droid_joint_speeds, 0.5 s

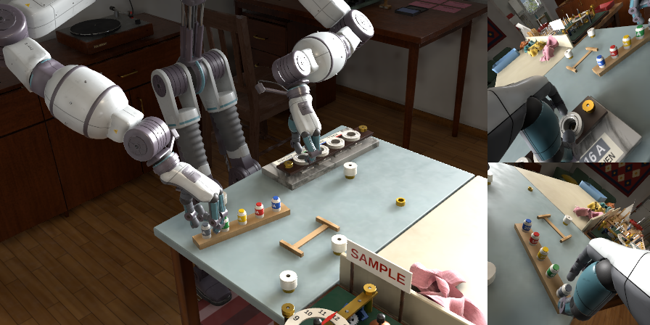R joints 33 78 -51 101 69 -28 5, 569 -494 835, 0 0 -100, 94 34 0, 22, tips 22 29 153, 23 87 155, 9 54 93. L joints 51 25 -74 112 14 -77 59, 536 -102 836, 0 -1 -100, -94 34 0, 19, tips 24 -31 133, 25 -86 135, 9 -54 93. Torso joints 550. Base. Camera 1504 -1176 1673, -65 57 -51, 68 73 -6

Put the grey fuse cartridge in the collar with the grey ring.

[-0.01, 0.00, 0.00, 0.00, 0.00, 0.01, 0.00, 0.87, 0.000, 0.011, 0.000, 0.000, -0.007, 0.000, 0.000, 0.000, 0.000, 0.00, 0.00, 0.00, 0.00, 0.00, 0.00, 0.00, 0.84, 0.000, 0.000, 0.000, 0.000, 0.000, 0.000, 0.000, 0.000, 0.000, 0.000, 0.000, 0.000, 0.000]
